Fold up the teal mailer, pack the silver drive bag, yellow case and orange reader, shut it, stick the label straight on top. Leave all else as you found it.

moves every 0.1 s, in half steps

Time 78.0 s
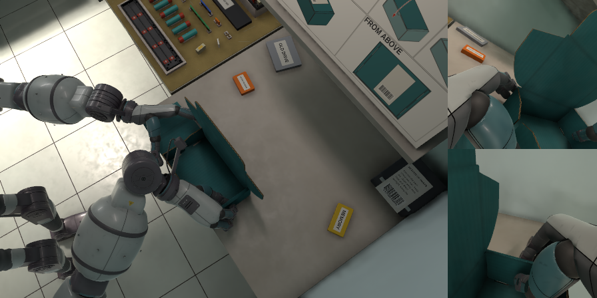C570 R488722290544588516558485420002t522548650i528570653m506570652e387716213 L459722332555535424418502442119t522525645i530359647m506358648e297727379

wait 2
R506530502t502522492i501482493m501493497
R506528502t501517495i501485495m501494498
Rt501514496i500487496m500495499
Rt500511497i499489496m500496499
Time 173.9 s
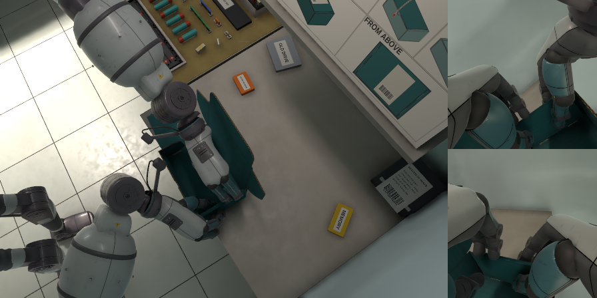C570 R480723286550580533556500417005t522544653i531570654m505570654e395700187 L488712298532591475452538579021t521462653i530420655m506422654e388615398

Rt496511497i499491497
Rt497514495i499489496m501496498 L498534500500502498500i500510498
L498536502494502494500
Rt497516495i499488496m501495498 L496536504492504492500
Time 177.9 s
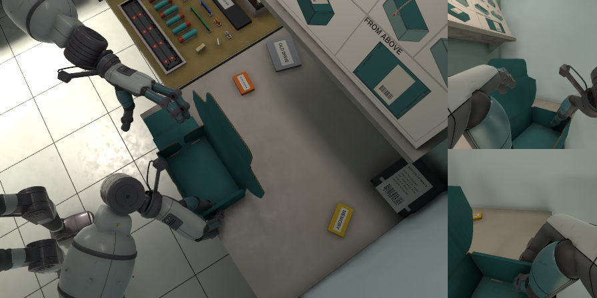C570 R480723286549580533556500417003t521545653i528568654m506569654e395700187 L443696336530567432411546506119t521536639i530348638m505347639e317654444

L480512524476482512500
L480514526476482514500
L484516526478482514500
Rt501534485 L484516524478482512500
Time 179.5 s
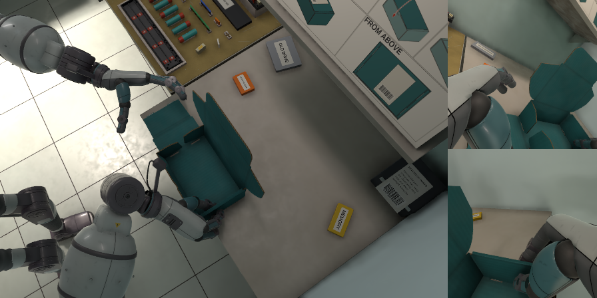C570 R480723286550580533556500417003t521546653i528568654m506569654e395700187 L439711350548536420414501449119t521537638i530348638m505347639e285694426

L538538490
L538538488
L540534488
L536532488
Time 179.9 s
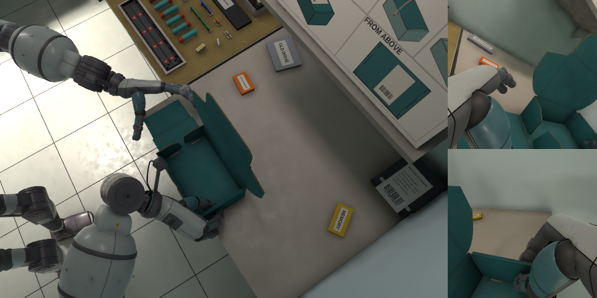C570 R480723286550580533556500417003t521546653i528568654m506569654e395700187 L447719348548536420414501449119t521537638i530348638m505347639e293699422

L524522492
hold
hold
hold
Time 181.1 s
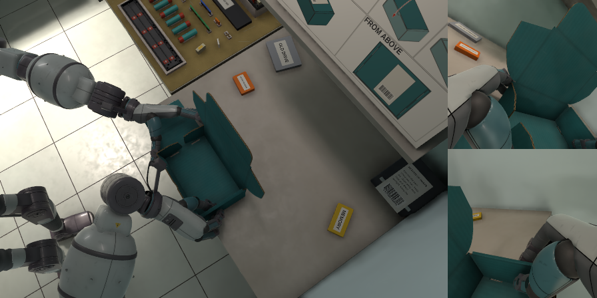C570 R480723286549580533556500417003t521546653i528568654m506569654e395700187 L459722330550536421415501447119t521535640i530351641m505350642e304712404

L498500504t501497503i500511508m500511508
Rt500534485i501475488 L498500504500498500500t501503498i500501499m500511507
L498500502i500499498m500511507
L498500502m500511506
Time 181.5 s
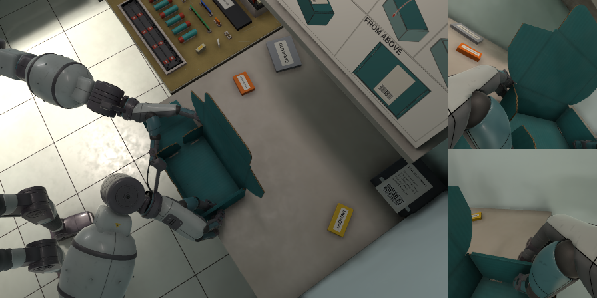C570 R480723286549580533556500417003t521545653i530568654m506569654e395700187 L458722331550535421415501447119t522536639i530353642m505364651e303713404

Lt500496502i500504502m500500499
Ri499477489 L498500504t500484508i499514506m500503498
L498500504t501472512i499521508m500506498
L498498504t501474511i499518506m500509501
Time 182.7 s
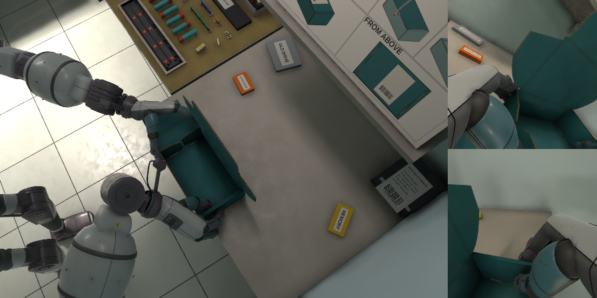C570 R480723286550580533556500417003t521546653i529568654m506569654e395700187 L458721333551535421416502446119t522518649i530369651m506369654e302712405

hold
Lt499487503i500509503m500510502
Lt500499500i500499500m500499500
Lt500501500
Lt500501499i500500499m500500499
Li500501500m500500499
Lt500500499i500500499m500499499
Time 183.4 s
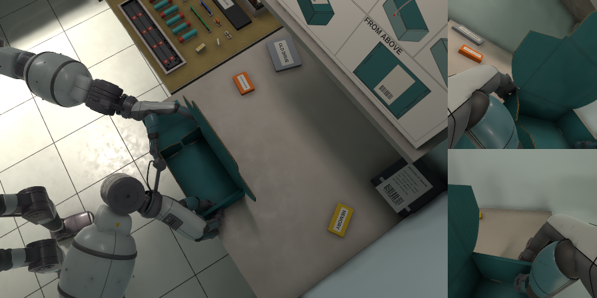C570 R480723286550580533556500417003t521546653i529568654m506569654e395700187 L458721332550535421416501446119t521520648i530365649m506367653e302712405

Lt500504498i500496497m500495497
Lt500507496i500491495m500489493
Lt503509495i500489494
Lt498503498i500494497m500494496
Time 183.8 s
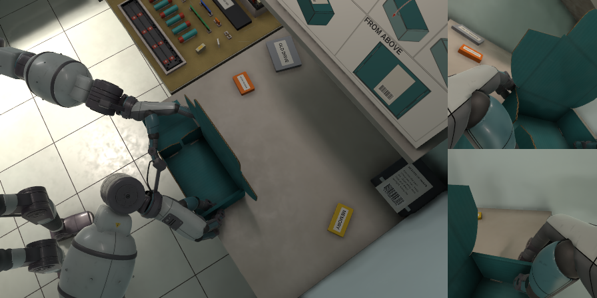C570 R480723286550580533556500417003t521546653i529568654m506569654e395700187 L458721332550535421416501446119t522527644i530357645m506358647e302712405

Lt499500500i500499500m500499499
Lt499498501i500503502
hold
Li500501501
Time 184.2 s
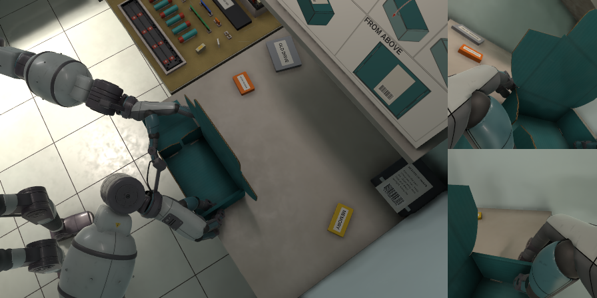C570 R480723286550580533556500417003t521546653i529568654m506569654e395700187 L458721332550535421415501447119t521527644i530357645m506356646e302712405

L484498524
L458494566e454456562
L444486576t500498501i500503502m500503502e442446572
L448474546t500494504i500507505m500506505e450462548
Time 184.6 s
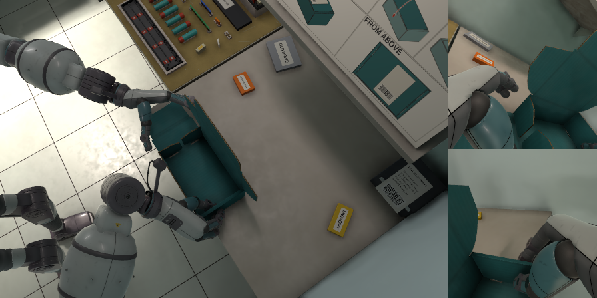C570 R480723286549580533556500417003t521546653i529568654m506569654e395700187 L450720343551536421416501446119t522526644i530357646m506357646e294705414

L458470514t500491506i500510506m500509507e462480526
L462468504t500490506i500511506m500511506e466484518
L464466504i500511505m500512504
L464466502t500493503i500511503m500511502
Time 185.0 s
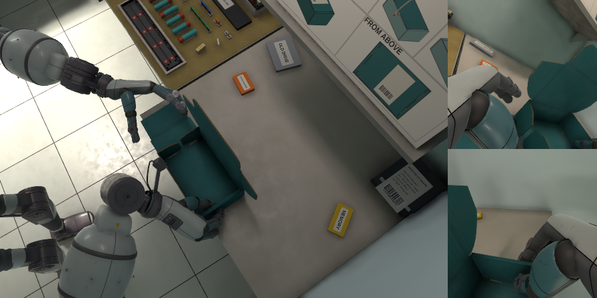C570 R480723287549580533556500417003t521545653i529568654m506569654e395700187 L442714345550536421416501446119t521517650i530368652m506367653e286701419

L472466500504504498500t500492503i500511502m500511501
L484468494508508494500t500490502i500509500m500511500
L494474492514512492500t500490501i500508500m500511500
L500482492518514488500t500491500i500509500m500511500
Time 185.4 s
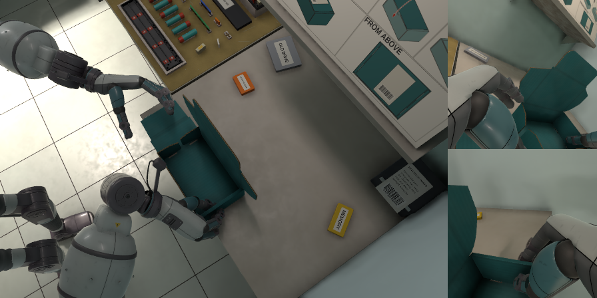C570 R480723287549580533556500417003t521545653i529568654m506569654e395700187 L437706344548539421413507451102t522505654i530383655m506383655e285696424

L504484494522516486500t500491500i500510500m500511500
L506486490522518486500t500490500i500511500m500511500
L508484490522518488500t500489500i500511500m500511500
L510484488522516488500t500489500i500511500m500511500
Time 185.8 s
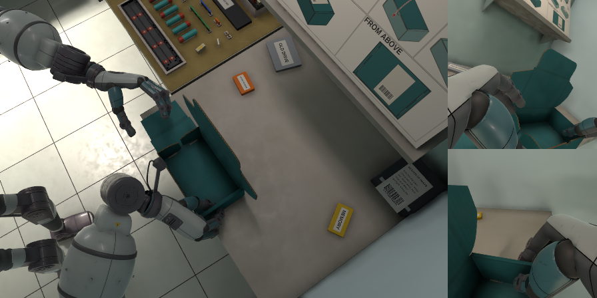C570 R480723287549580533556500417003t521545653i529568654m506569654e395700187 L437703342544546423410522462080t521495653i530394655m506395655e291688431

L512484488522516486500t500490500i500511500m500511500
L514486486522518486500t500490500i500511500m500511500
L516484484522518486500t500490500i500511500m500511500
L518486484522516488500t500490500i500511500m500511500
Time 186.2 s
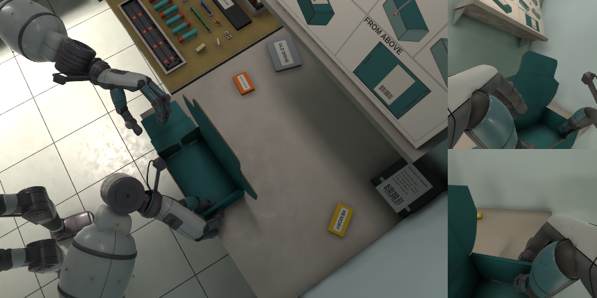C570 R480723287549580533556500417003t521545653i529568654m506569654e395700187 L440700339539556427410539481050t521481653i530410655m506411655e299678436

L518488484522516488500t500490500i500511500m500511500
L518488484520518486500t500489500i500506500m500506500
L520490484520518486500t500489500i500505500m500504500
L522494484522516488500t500499499
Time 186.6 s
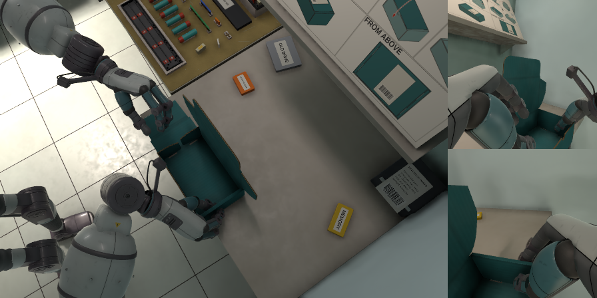C570 R480723287550580533556500417003t521545653i529568654m506569654e395700187 L444698336536563432413549499028t521469654i530420655m506421655e310668440

L522496482522516488500t500497499i500505499m500503499
L520496484522518486500t500498500i500501500m500500499
L522498486524518486500t500496500
L524500484524516488500t500496500m500499500
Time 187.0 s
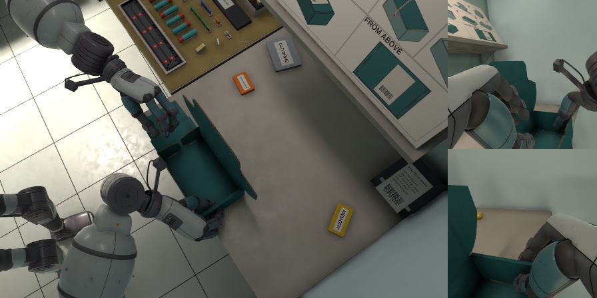C570 R480723287549580533556500417003t521545653i529568654m506569654e395700187 L448697332535571439420557519023t522466653i530423655m506422654e321657442

L524504482522516488500t500498499i500501499m500501500
L526506484522516488500t500495499i500504499m500502500
L528506484522516488500t500499501i500499500m500500501
L530506480522518486500t500499500i500501500m500499500
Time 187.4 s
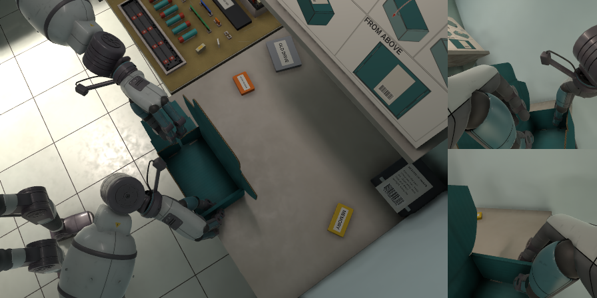C570 R480723287550580533556500417003t521545653i529568654m506569654e395700187 L453698330536576446428559536018t522462652i530425654m506423654e333646441

L532508480522518486500t500501501i500497501
L534508480522516488500m500499500
L532510480524516488500
L532510480524516488500
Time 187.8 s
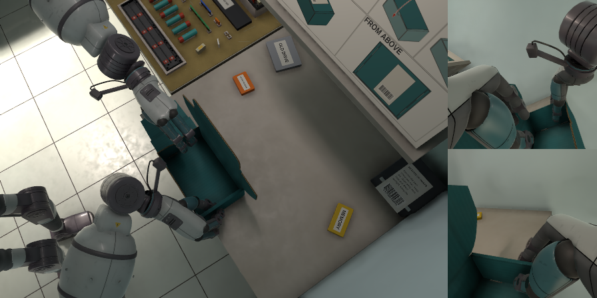C570 R480723287549580533556500417003t521545653i529568654m506569654e395700187 L461700325538581455442558556020t522463653i530422655m506422654e346635436

L532508480522516486500
L532508480522516486500
L532510480522516488500
L532510480522516488500
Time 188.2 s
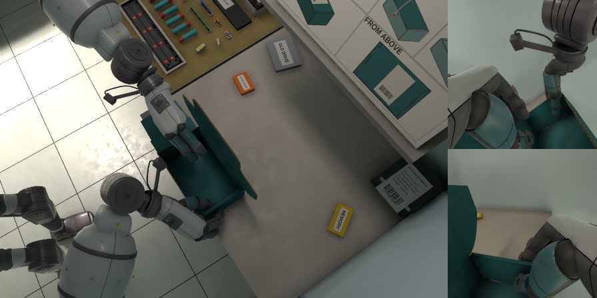C570 R480723287550580533556500417003t521545653i529568654m506569654e395700187 L467702321541583463454554570021t522463653i530422655m506421654e358627430

Rt501534485i500476488m501489495 L536510470518512490500
L544512456510506496500
L548512444
Rt502534485i501474488 L552512440
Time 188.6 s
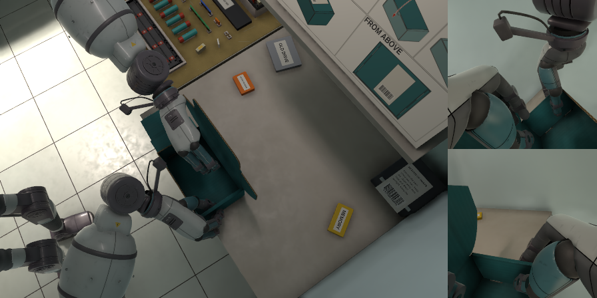C570 R480723287550580533556500417003t520545653i527568654m506569654e395700187 L475705314543585469462549579021t522463653i530422655m506421654e370624420

L548512442
L544512448
Ri499477489 L534514460
L522520474
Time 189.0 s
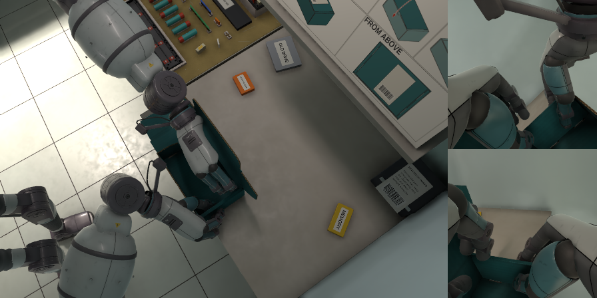C570 R480723286549580533556500417003t521545653i530568654m506569654e395700187 L486708301543585469462548579021t522463653i530422655m506421654e379627409

Ri499476488 L510518488
Ri503474487 L504510496
hold
Ri499476488
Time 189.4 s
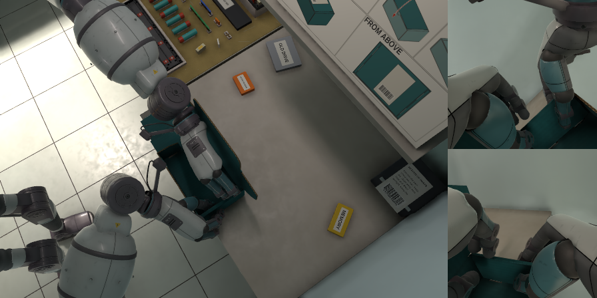C570 R480723286549580533556500417003t521545653i530568654m506569654e395700187 L487710299543585469462548579021t522463653i530422655m506421654e380629407

hold
hold
Rt500532486i497480490m500490495 L500506502
Rt499527489i497483492m500492496 L498512502
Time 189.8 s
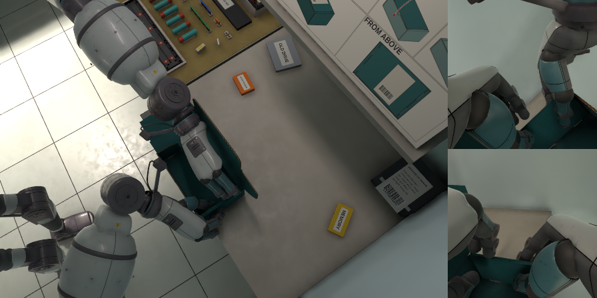C570 R480723286549580533556500417003t522545653i530568654m506569654e395700187 L487710300543585469462548579021t522463653i530422655m506421654e380630408

Rt499523491i499484493m500493497 L500518500
Rt500521493i503483493m500494497 L502518500
Rt499519493i501485494 L502520500i500501499
Rt499518494i501486495m500494498 L502526500
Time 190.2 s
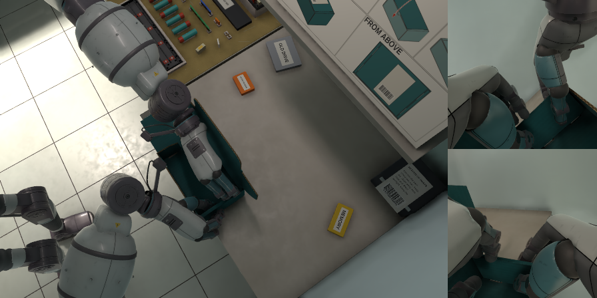C570 R480723286549580533556500417004t521545653i529568654m505569654e395700187 L487713300544584468462549578021t522463654i530420655m506421654e380633407

Rt499517494i500487495m501495498 L502532500
Rt498516495i500487495 L502536498502500500500i500504499
Ri499487495 L502536498i501506499
Rt498515495i499487495 Li501509499
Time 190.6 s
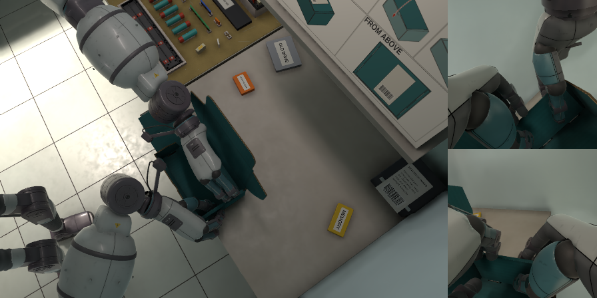C570 R480723286550580533556500417004t521546653i530570655m506570655e395700187 L487714300545583467463551577024t522463654i529414655m506421654e379637408

Li502511499
Rt497514496 Li502513498
Li501516497
Li501517497
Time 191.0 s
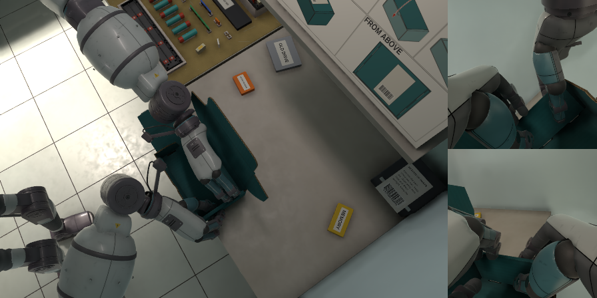C570 R480723286550580533556500417004t521546653i529570655m506570655e395700187 L487714300545583466463552577025t522463654i529414656m506421654e378638408

Rt498513495 L500532502i501518496
L498534504i501519496
L498536506i501519496
L498536506i501520495
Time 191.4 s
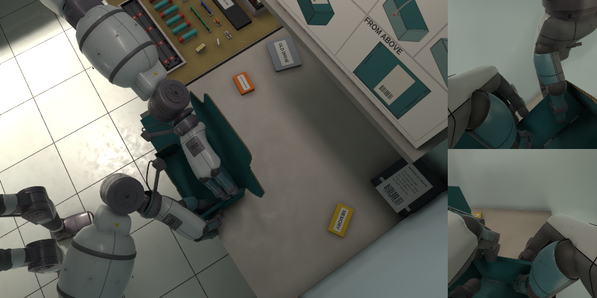C570 R480723286550580533556500417004t521545653i529569654m506570654e395700187 L487713300545582466463552577023t522463654i530417656m506421654e378638409

Li500520495
Li500522494
Li500523493
L500538500i500523493
Ri500490496m500496498 Li500524492
Rt498512496i500491497 Li500525492
Rt499511497i500492497m500497499 Li500525491
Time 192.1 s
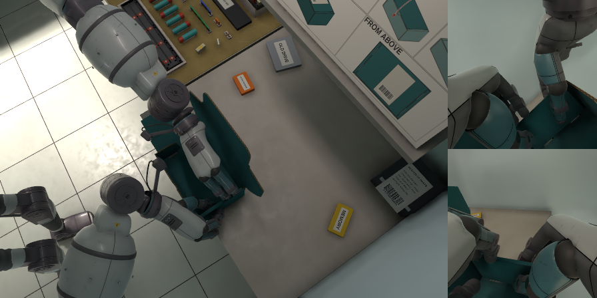C570 R480723286550580533556500417004t521544653i530568654m506569654e395700187 L487713300546582466463553577023t522463654i530418656m506421654e377638409

Ri500493497 L498540502i500526491
Rt499510497i500493498m500498499 L498542502
Ri500494498 L498544502i499527490
Rt499509497 L498546502i499528490
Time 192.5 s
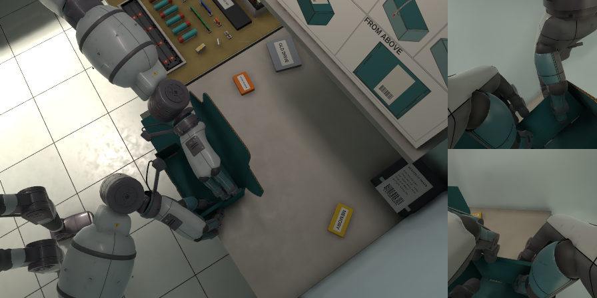C570 R480723286550580533556500417005t521544654i530569655m506570654e395700187 L487713300546582465463553576023t522463654i530418655m506421654e377638409

hold
L498546504i500529489
hold
Li499530489
L496544502i499531488
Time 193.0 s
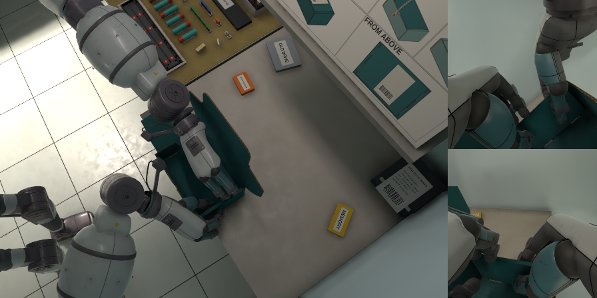C570 R480723286550580533556500417005t521544653i530569654m505570654e395700187 L487713300546582465463553576022t522463654i530418655m506421654e377639409

L498534500
L502520498i499532488
L502510496i497530488
L504500498
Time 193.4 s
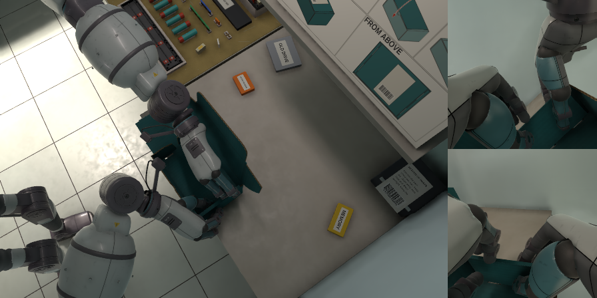C570 R480723287549580533556500417006t521542654i530567654m505569654e395700187 L487712299545583466463551577015t522463654i528432652m506421654e379636408

L504494504i500521490
Ri500498499 L502492506i501516492
L500492500i501487506
Li501477510
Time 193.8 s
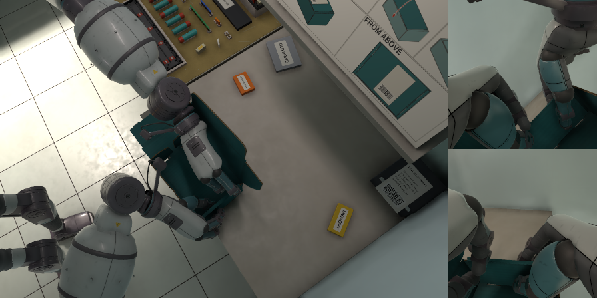C570 R480723287549580533556500417006t521543653i530568654m505570654e395700187 L487710300544584468462549578011t522463654i529441648m506421654e380631408

Li501477509
Li501486504
hold
hold
Rt500509498i500496499
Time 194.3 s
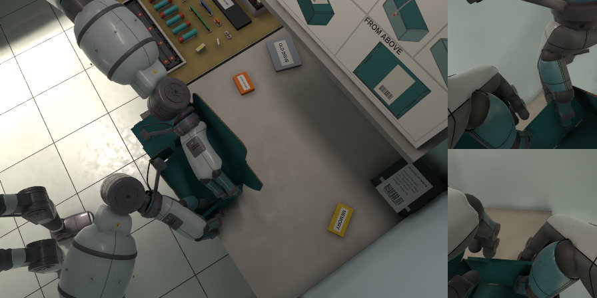C570 R480723287549580533556500417005t521543653i530568654m505570654e395700187 L488710299544584469462549579020t522463654i530422654m506421654e380630408

L502504500
hold
L500504500
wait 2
Rt501518494i499490496m501494498 L486492514t500503500i500497500m500497500
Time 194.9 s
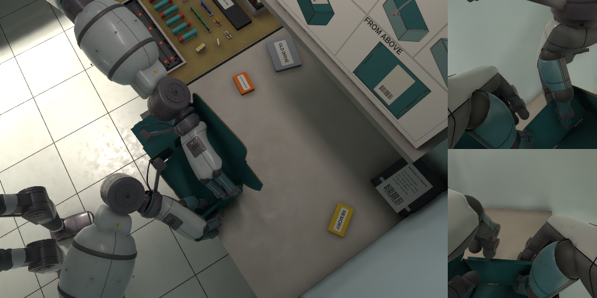C570 R480723287549580533556500417005t521543654i530568654m505570654e395700187 L488710300544584469462549579020t522463654i530422654m506421654e380631408

Rt503530488i499483492m501490495 L470482528t500506500i500493500m500494500
Rt504537484i499478490m501488495 L464478534500498502500t500509500i500490500m500491500
Rm501488494 L462484532502496504500t500511500i500489500m500489500
L462486532504494506500t500511500i500489500m500489500
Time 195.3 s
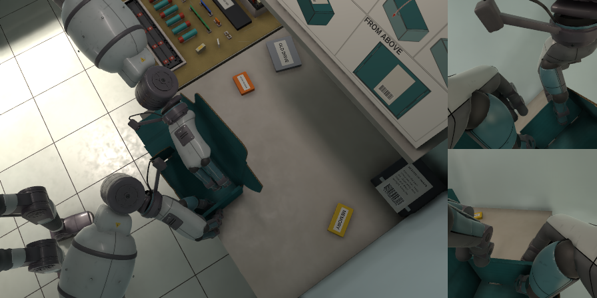C570 R480723287549580533556500417003t519545653i525567654m506569654e395700187 L480706306544585470460548578038t522471654i530412654m506412654e374626415

Rt507536484i504477489 L462486532506492508500t500512500i500489500m500489500
L462486530508492508500t500512500i500489500m500489500
L462486530504492508500t500512500i500489500m500489500
L462490526494488510500t500512500i500489500m500489500
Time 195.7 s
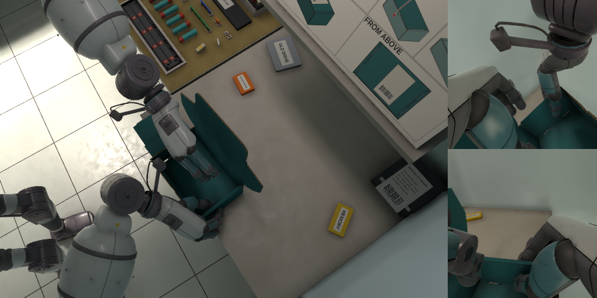C570 R480723286549580533556500417003t521545653i530567654m507569654e395700187 L472703313541588476453543577067t521485654i530398654m506398654e368618422

L462492522482484512500t500511500i500489500m500489500
Ri499478489m500488494 L462492522476482512500t500511500i500489500m500489500
L462494524476482510500t500511500i500489500m500489500
L462494522476482510500t500512500i500489500m500489500
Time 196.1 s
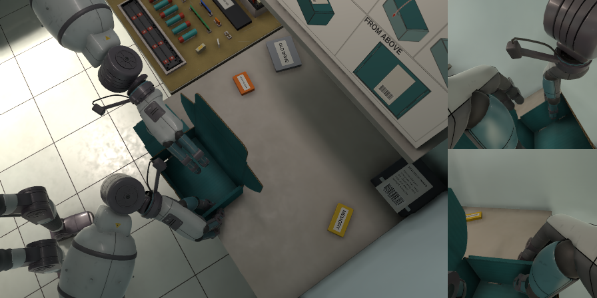C570 R480723286549580533556500417003t521545653i530567654m507569654e395700187 L463701318537587468440549564095t521499654i530384655m506384655e356627431

L462494520476482510500t500511499i500489500m500489500
L462492520474482510500t500510498i500494500m500489500
L462492522474482510500t500510496i500491497m500489498
L462494522476482512500t500513495i500490495m500489496e432554522
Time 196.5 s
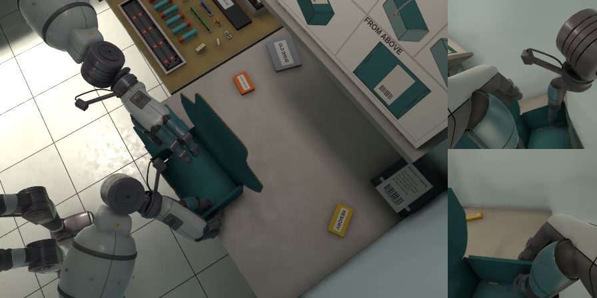C570 R480723286549580533556500417003t521545653i530567654m507569654e395700187 L454698322536583457428554545119t521513652i530373654m506370654e341641438

L462494520476484512500t500512494i500487493m500489494e432550520
L464494520476482510500t500512493i500487493m500489493e430558514
L464498520476482510500t500510493i500488492m500489492
L468496518474482510500t500512492i500488491m500488491
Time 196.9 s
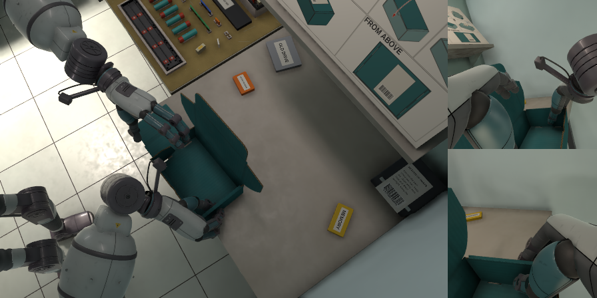C570 R480723286549580533556500417003t521545653i530567654m507569654e395700187 L447697326535578449420553527119t521526645i530359647m506358647e326652441

L472500518474482510500t499509494i500491493m500491493
L474502518476482510500t500506497
L474504518476482510500t500502498
L476506520476482510500
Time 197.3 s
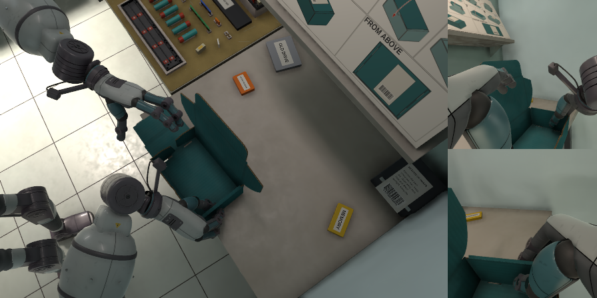C570 R480723286549580533556500417003t521545653i530567654m507569654e395700187 L440696330537570438413549504119t521537639i530348639m506348639e312664441

L476510522476482510500
L478512522476482510500
L480514524476482510500
L480514522476482512500
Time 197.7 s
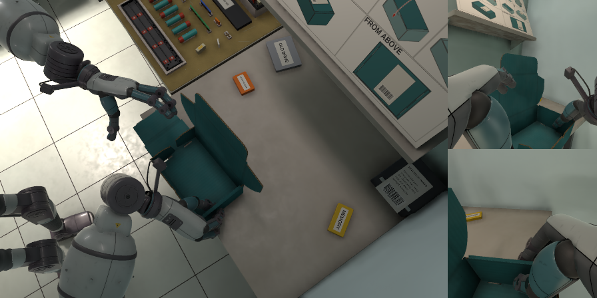C570 R480723286549580533556500417003t521545653i530567654m507569654e395700187 L435697335540561432410541483119t521537638i530348639m506348639e299675438

L482518524476482512500
L484518524476482510500e450538480
L484518522476482510500e452538478
L486516518476482510500e456540474
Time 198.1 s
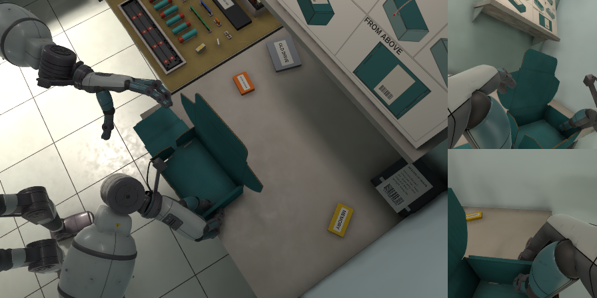C570 R480723286549580533556500417003t521545653i530567654m507569654e395700187 L431701340545552427411528465119t521537638i530348639m506348639e288682434

Rt506536484i499478490 L488516516476482510500e458540472
L492518516476480510500
L494518514478480512500
L496518512478482512500
